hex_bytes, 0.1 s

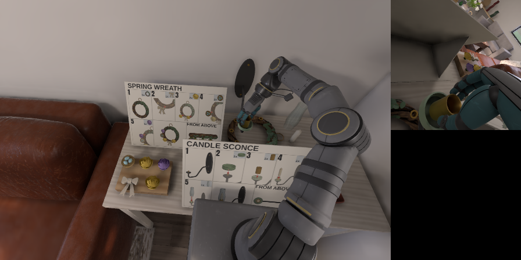R 205 581 461, -1 100 1, -84 -1 -55, 36, tips 12 15 105, 18 63 106, 3 64 105. Base. Camera 776, 0 82 58, 100 0 0

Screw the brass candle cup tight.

80080680680880E7E5B378008008008007F18008007EA800800800800
